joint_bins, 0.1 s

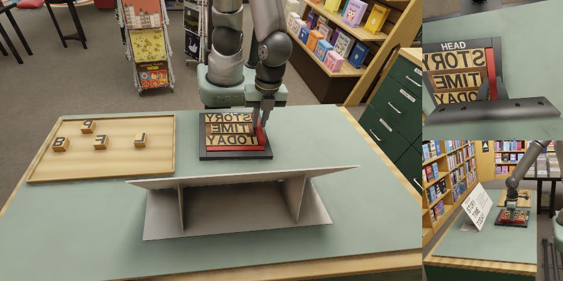R joints 27 13 39 134 -14 37 26, 383 54 61, 0 0 -100, 6 100 0, 15. Torso joints 517. Camera 896 -152 498, -71 8 -70, 10 100 2

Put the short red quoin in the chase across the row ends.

129 128 128 129 128 127 127 19 128
